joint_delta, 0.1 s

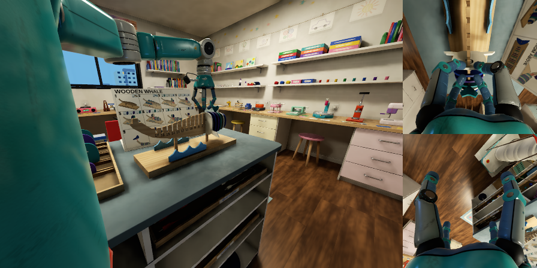R joints 123 68 -89 110 -54 90 156, 372 -196 1179, 0 0 -100, 0 100 0, 126, tips 0 -73 123, 72 0 123, 0 72 123, -72 0 123. L joints 72 77 -61 67 -87 95 145, 512 530 1027, 1 0 -100, -74 67 -1, 24, tips 0 19 123, 19 0 123, 0 -19 123, -19 0 122. Torso joints 450. Base. Head 52 17. Camera 135 73 1088, 59 75 -30, 78 -62 0

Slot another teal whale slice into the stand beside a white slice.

R501500500501500500501500 L471576516574526497441501t500500500i501500500m500500500r500500500 B500500500
